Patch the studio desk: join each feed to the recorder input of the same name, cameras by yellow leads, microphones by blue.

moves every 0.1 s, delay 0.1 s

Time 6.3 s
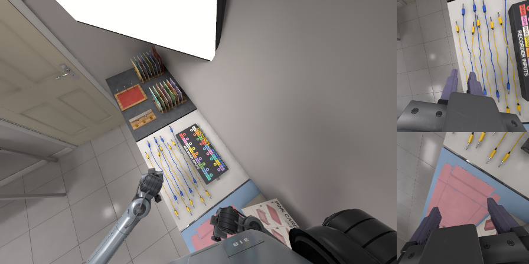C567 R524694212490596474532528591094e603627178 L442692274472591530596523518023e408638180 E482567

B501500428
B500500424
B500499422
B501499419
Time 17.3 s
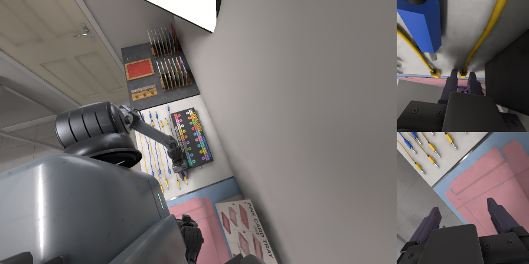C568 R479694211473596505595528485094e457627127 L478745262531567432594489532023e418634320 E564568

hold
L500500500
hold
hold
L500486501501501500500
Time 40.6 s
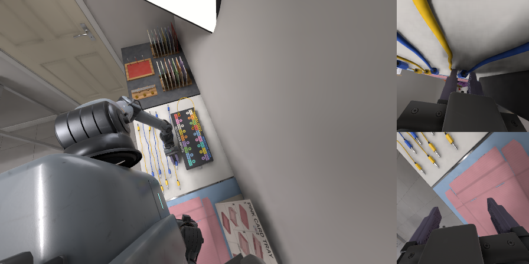C568 R479694211473596505595528485094e457627127 L460745288528561426593500536024e419629328 E564568

L500501500501500500476
hold
hold
hold
L501501500
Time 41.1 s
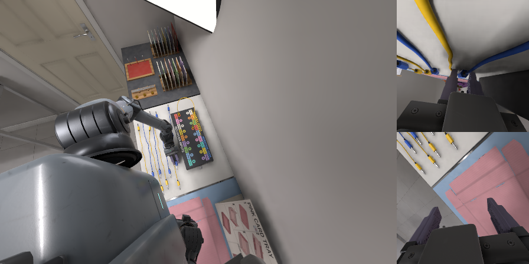C568 R478694211472596505595528485094e457627127 L460745288528562426593500536015e419629328 E564568

hold
hold
hold
L500486500501502499500
L499472501502505499500
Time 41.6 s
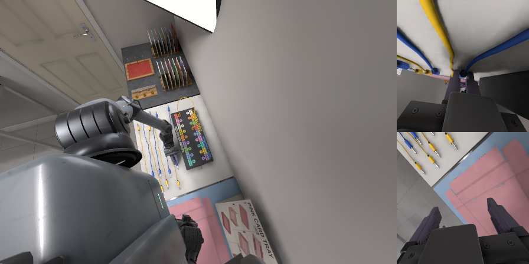C568 R479694211473596505595528485094e457627127 L460745288528562426593500536014e419629328 E564568

L496468504504512497500e491473523
L496472504505521495500
L496476506506526493500
L495479508507527493500
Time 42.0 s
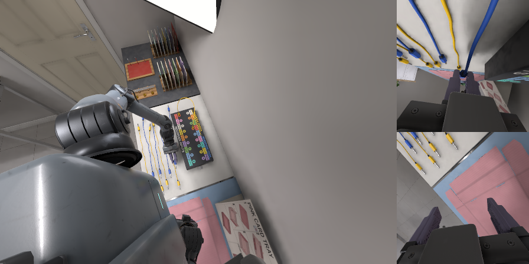C568 R479694211472596505595528485094e457627127 L459733289517565426598494518014e415618337 E564568

L494482509508527492500
L495485511508527491500
L495487512509527491500
L496489513510526490500
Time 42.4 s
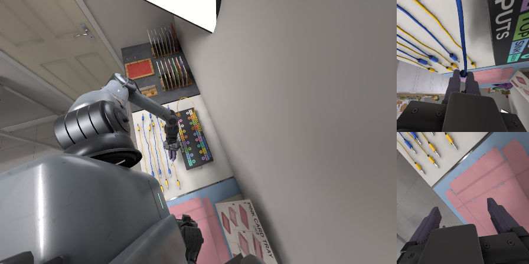C568 R479694211473596505595528485094e457627127 L456725293496573432595482475014e418611344 E564568

L497491515512524489500
L498492516513522488500
L500494517515519486500
L501496517517516484500
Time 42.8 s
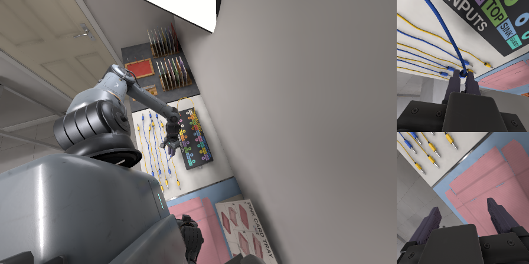C568 R479694211473596505595528485094e457627127 L455720300487587453572476435014e417602349 E564568

L503497517519513482500
L505498517520511480500
L507499517520509479500
L509499516519506478500
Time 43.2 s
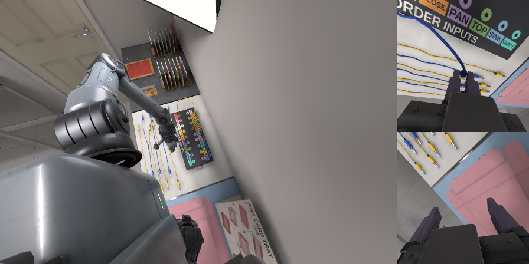C568 R479694211473596505595528485094e457627127 L456719307503597478554480418015e412595350 E564568

L511500516519505478500
L513501517519505477500
L517501517519505476500
L522501518518504477500
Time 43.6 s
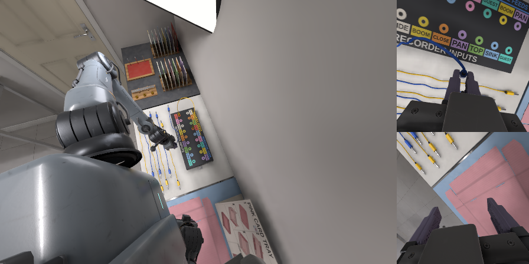C568 R479694211472596505595528485094e457627127 L461719314533594504540490409015e406593348 E564568

L535501519514503482500e501526488
L548501520509503489500
L553501520504502494500
L548502517
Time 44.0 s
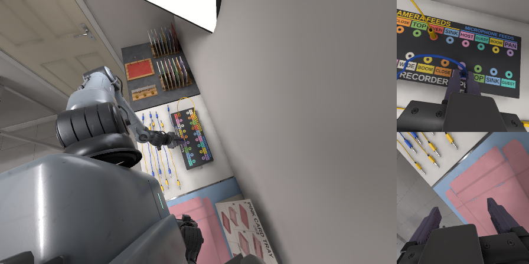C568 R479694211473596505595528485094e458627127 L475720323557580520534500406015e406603343 E564568

L539502513
L529501510
L518500506
L509500503
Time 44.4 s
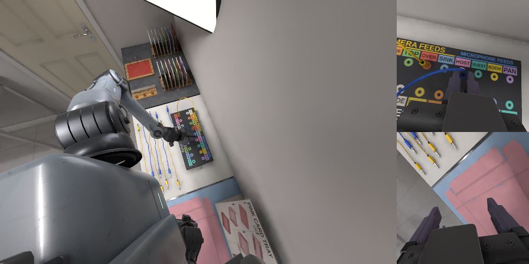C568 R479694211473596505595528485094e458627127 L493720329558579521533500406015e411608343 E564568

hold
hold
hold
hold
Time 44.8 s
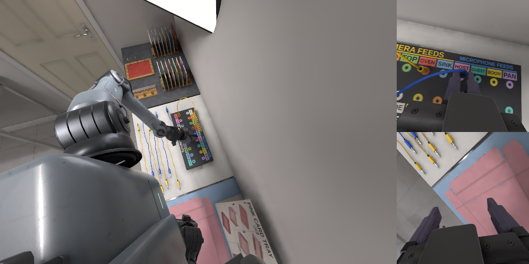C568 R479694211473596505595528485094e457627127 L495720330558579520533500406015e412608344 E564568

hold
L500504501501500501500
L501508501
L501509499
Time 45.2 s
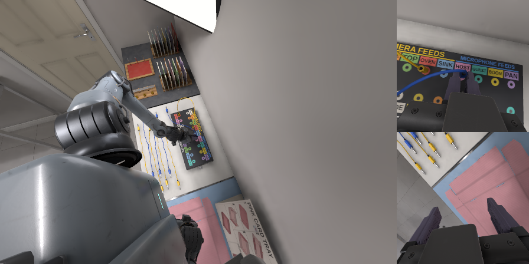C568 R479694211473596505595528485094e457627127 L495722330558579521533501406015e412609343 E564568

L500510499
L500511500
L500511500
L500511500
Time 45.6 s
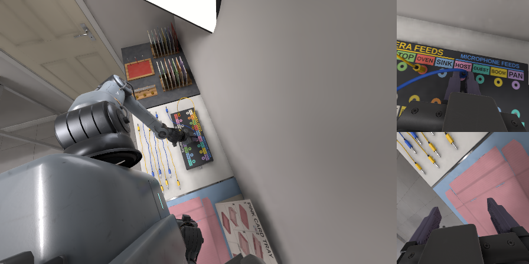C568 R479694211473596505595528485094e458627127 L495726330558579521533501406015e413612341 E564568

L500511500
L499512500
L499512500
L500514500
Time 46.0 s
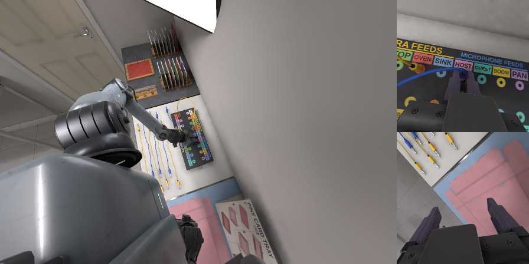C568 R479694211473596505595528485094e458627127 L495729330559578521533501406015e414615339 E564568

L499515500
L499514500
L499513500
hold
